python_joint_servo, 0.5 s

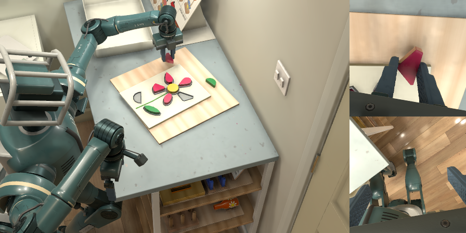R joints -30 138 75 107 -40 103 -115, 311 -164 1113, 0 0 -100, 0 -100 0, 110. L joints 84 87 -65 89 -91 109 -59, 370 550 923, 0 0 -100, 87 48 0, 27. Torso joints 256. Base. Camera 564 -924 2321, -7 64 -77, 99 11 0
right.servo_j([-0.527, 2.415, 1.312, 1.863, -0.706, 1.795, -2.008])
right.gripper.move(0.110)
left.servo_j([1.462, 1.519, -1.137, 1.549, -1.584, 1.896, -1.038])
left.gripper.move(0.027)
torso.move(0.256)
base.move(0.000, 0.000, 0.000)

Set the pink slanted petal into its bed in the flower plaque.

right.servo_j([-0.523, 2.415, 1.309, 1.863, -0.705, 1.794, -2.010])
left.servo_j([1.589, 1.282, -1.254, 1.659, -1.537, 1.907, -0.183])
left.gripper.move(0.000)
